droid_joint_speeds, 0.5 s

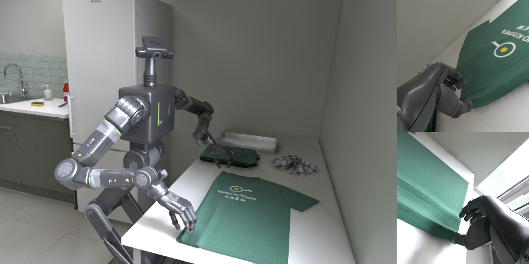R joints -31 39 25 125 40 -50 8, 342 -407 860, 22 0 -97, 97 -1 22, 35, tips 15 22 124, 21 72 125, 4 71 125, -12 72 122, -28 74 109. L joints 44 65 -89 140 -7 -75 91, 338 207 860, 23 0 -97, -97 1 -23, 35, tips 15 -22 124, 21 -72 125, 4 -72 125, -12 -72 121, -28 -74 109. Torso joints 329. Base. Camera 645 -1245 1450, -29 92 -26, 95 31 4

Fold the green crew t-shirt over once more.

[0.09, 0.09, -0.02, 0.01, 0.03, -0.17, 0.08, 0.64, 0.000, 0.000, 0.000, 0.000, 0.000, 0.000, 0.000, 0.000, 0.000, 0.000, 0.000, 0.000, 0.000, 0.000, 0.000, 0.10, 0.00, 0.07, 0.02, 0.26, -0.02, -0.10, 0.64, 0.000, 0.000, 0.000, 0.000, 0.000, 0.000, 0.000, 0.000, 0.000, 0.000, 0.000, 0.000, 0.000, 0.000, 0.000, 0.000, 0.000, 0.000, 0.000]
